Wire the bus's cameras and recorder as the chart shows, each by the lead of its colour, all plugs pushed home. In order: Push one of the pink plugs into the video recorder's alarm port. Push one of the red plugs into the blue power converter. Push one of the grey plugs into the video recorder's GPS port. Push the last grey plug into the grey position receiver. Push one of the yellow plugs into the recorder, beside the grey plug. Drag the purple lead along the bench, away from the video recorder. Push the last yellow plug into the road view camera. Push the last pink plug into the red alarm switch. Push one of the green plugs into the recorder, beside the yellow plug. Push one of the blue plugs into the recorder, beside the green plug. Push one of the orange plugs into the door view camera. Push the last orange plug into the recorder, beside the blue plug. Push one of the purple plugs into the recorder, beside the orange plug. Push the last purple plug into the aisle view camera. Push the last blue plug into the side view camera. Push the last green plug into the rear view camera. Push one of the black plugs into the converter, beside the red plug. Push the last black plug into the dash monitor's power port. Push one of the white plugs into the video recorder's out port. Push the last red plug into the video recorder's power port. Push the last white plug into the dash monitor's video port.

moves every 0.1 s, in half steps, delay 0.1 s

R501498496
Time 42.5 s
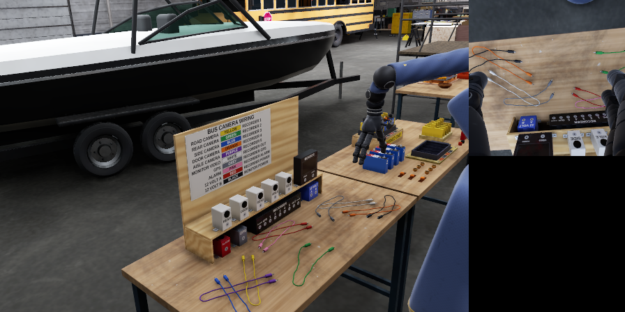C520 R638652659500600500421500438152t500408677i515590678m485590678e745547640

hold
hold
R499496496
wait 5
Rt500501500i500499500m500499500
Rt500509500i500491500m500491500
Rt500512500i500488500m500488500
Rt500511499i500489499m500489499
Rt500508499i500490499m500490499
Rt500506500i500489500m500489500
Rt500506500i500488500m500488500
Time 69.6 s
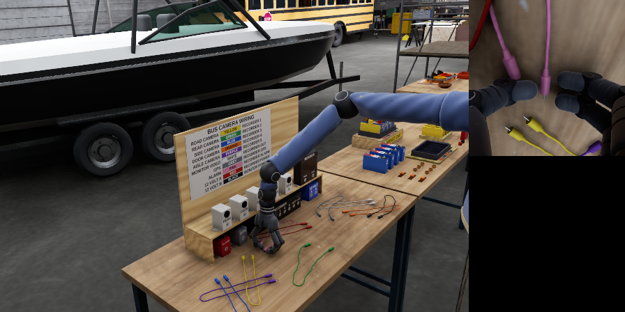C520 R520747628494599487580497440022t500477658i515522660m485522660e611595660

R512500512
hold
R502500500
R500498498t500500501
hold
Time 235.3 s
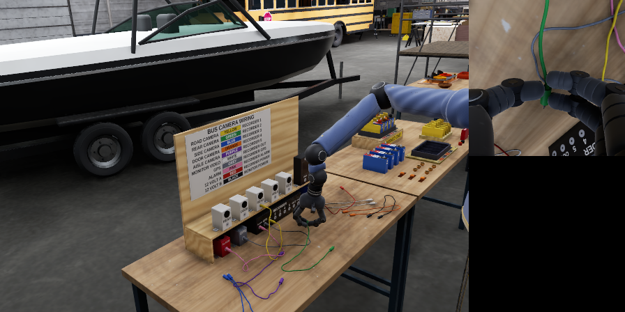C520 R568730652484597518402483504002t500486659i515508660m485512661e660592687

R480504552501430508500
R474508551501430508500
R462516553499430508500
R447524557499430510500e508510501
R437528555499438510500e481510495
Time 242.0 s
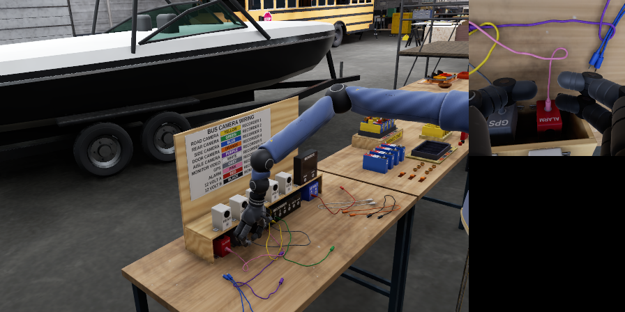C520 R497722600483598504428490431022t500477659i515522660m485521660e594589643

R417530435502500498500
R424532442502502498500
R432528451
R451526464
R471520477
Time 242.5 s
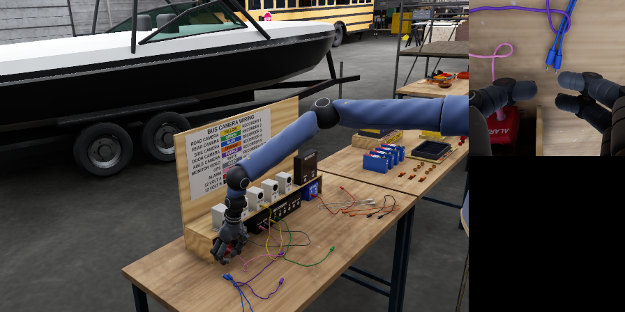C520 R477731586485599506428493431022t500477659i515522660m485521660e579597620

R489508490
R498500498
hold
R503496496500500500500
R503498496
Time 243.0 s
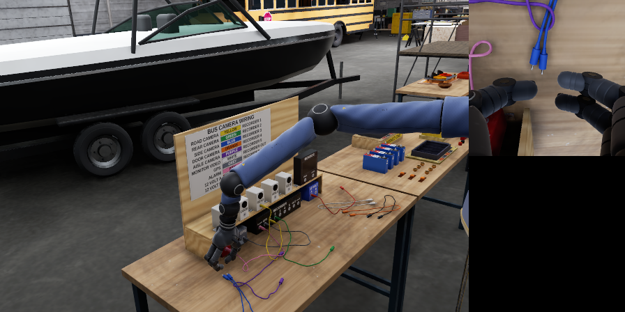C520 R474733584484599506428493431022t500477659i515522660m485521660e578598618

R500500498
R497510506
R492522511500502500500
R487536516500504500500e489534468
R486542514500504500500
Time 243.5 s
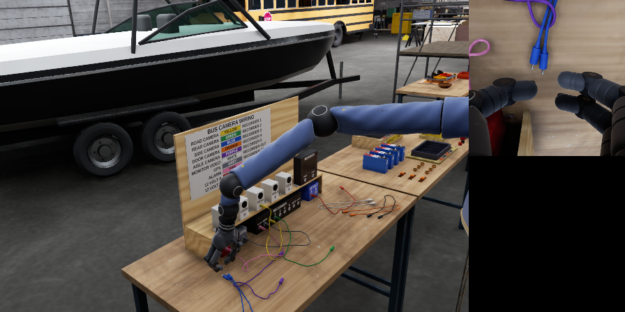C520 R473737586485599506427493432022t500477659i515522660m485521660e577602616

R488542512
R497540506502502500500
R500526502
R504518499
R504508499
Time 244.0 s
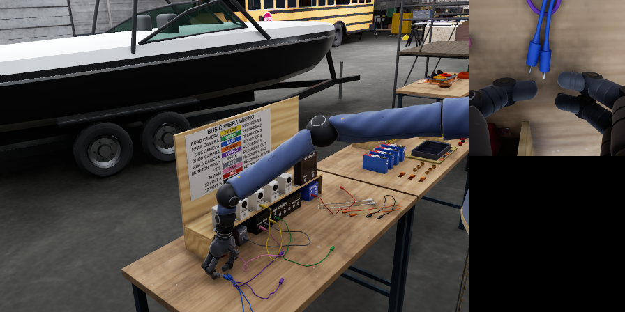C520 R471747588485599507426493433022t500477659i515522660m485521660e576609611

R505502495
R512498486
R519498479
R522496475
R522496473
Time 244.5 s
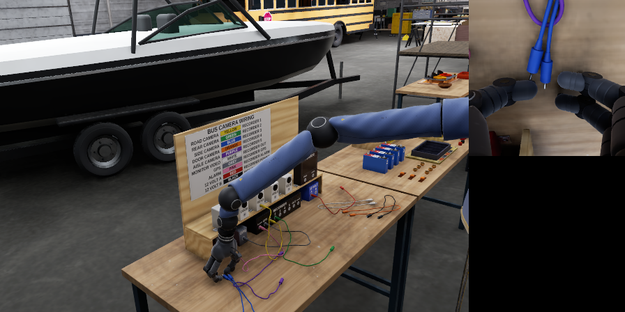C520 R473748586485599507426493433022t500477659i515522660m485521660e577609613

R522496473
R522498475e500500498
R517500482
R510500489
R505500495
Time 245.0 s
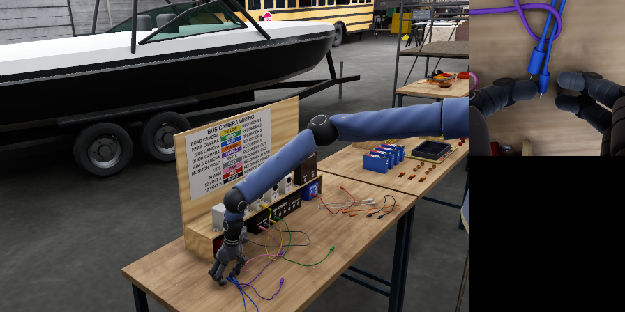C520 R478748580485599507426493433022t500477658i515522660m485521660e577608614

hold
hold
hold
hold
R505498495
R509498491i500500501
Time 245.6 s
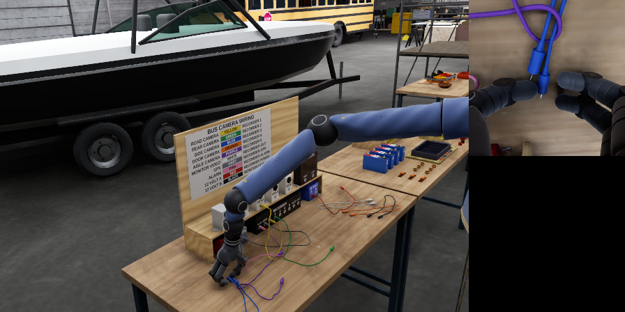C520 R478748580485599507426493433022t500477658i515521660m485521660e577608614

R514498486
R517498484
R514498486t500499501
R511498492
R507500495
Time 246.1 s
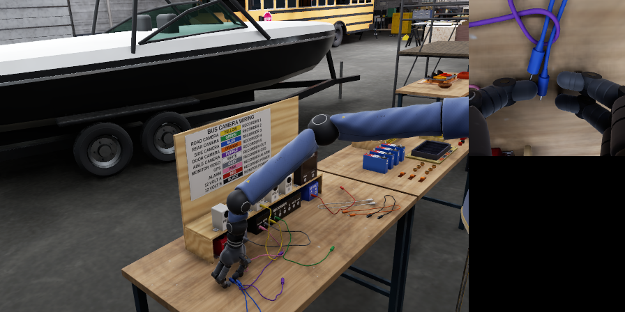C520 R481748577485599507426493433022t500477659i515521660m485521660e578608616

hold
hold
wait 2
R507500495
R509500491
R514500490
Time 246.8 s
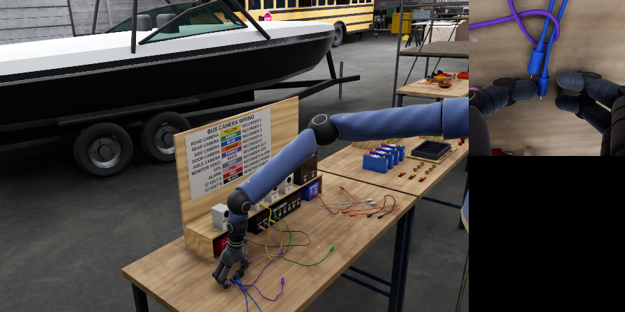C520 R482748577485599506426493433022t500477659i515521660m485521660e578608616

R516500488i500501500
R516500490
R511500492
Ri500501501
hold
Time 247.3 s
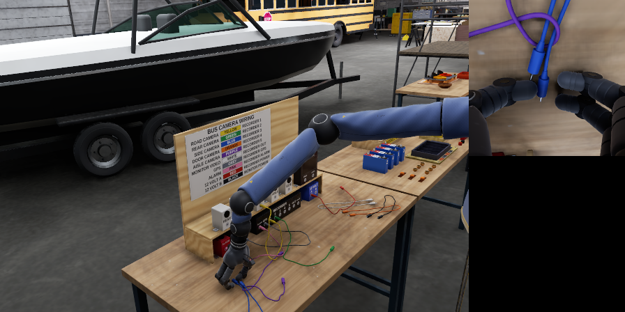C520 R485748575485599507426493433022t500477659i515522660m485521660e579608617

R503500496
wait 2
R507500493
R512500490
R516500486
R517500484
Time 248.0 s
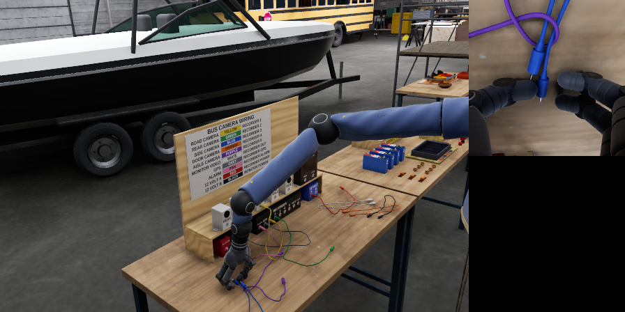C520 R486748574485599506426493433022t500477659i515522660m485521660e579608618

R514500486
R512500490
hold
hold
hold
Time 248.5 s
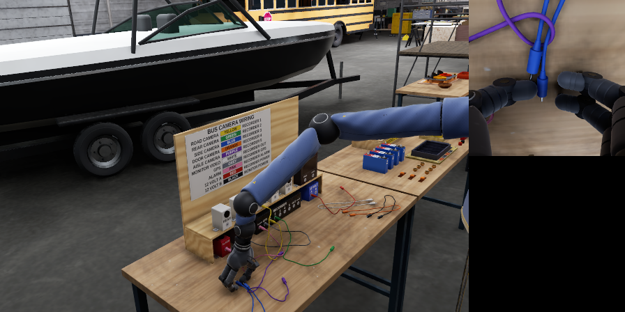C520 R488748572485599506426493433022t500477659i515522660m485521660e579608619

hold
R507500495e497500493
R511500492i500500501
R516500488
R518500487
R516500488t500500499
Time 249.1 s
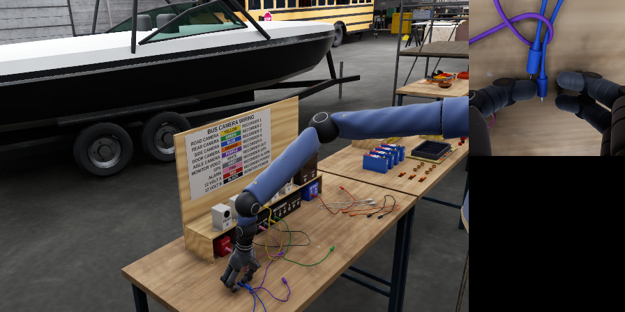C520 R490748570485599506426493433022t500477659i515521660m485521660e580607619

R511500494
hold
R505500497
Rt500500501i500501500
hold
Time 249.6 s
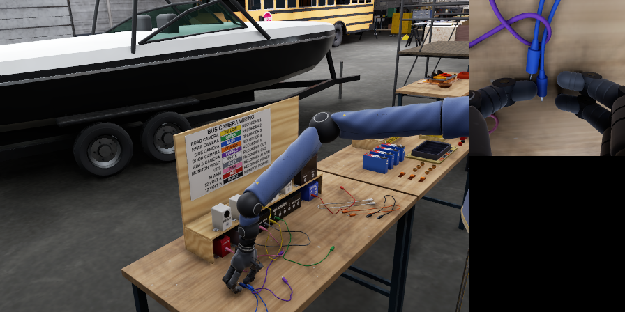C520 R492748570485599506426493434022t500477658i515521660m485521660e580607620

hold
hold
R504498501t500504500i500496500m500496500
R506498501t500505500i500495500m500495500
R506498501m500495500
R506496501t500503500i500495500m500495500
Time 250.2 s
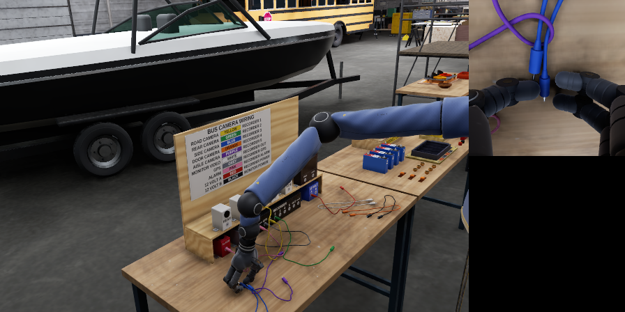C520 R492748570485599506426493433013t500482658i515518660m485517660e580607620

Rt500503500i500495500m500496500
Rt500503500
Rt500501499i500498499m500498499
Rt500505496i500496497m500495497
Rt500507495i500494496m500493496
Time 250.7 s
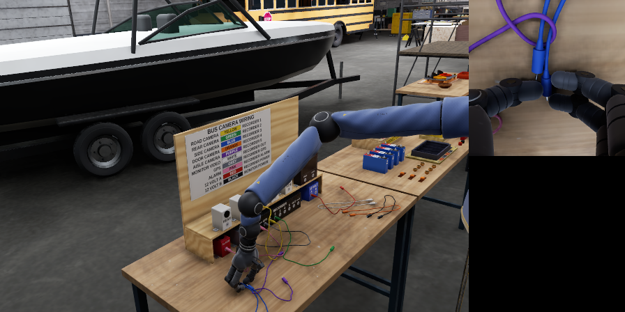C520 R493748570485599507426493433006t500484658i515514659m485513659e580607621

Rt500506497m500495498
Ri500494498m500495498
Ri500495499
Rt500505498m500496499
Rt500504499i500496499
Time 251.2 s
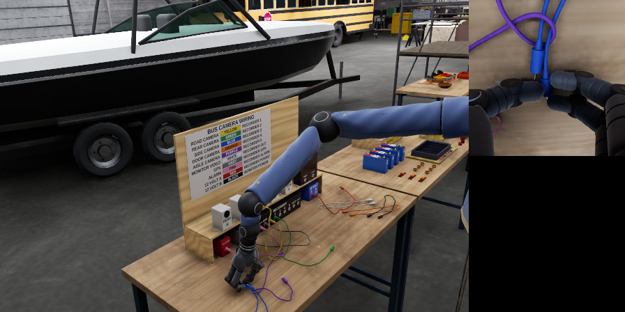C520 R493748570485599507426493433004t500485657i515513659m485511659e580607621

R500496500t500503499i500497499m500497499
R496494501t500502499m500498499
R487492508t500501499i500498499m500499499
R474490514t500501500m500499500
R460490524t500501500i500499500
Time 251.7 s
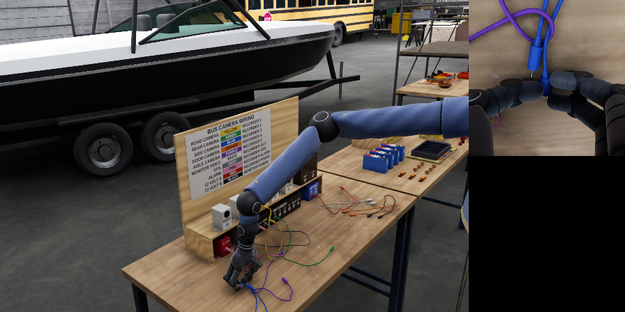C520 R490747572485599506426493433005t500484658i515513660m485512660e580607620

R451492531t500501500
R453498531m500500499e486508470
R460502524t500500499i500499499e485510467
R474502514
R487502508i500500499
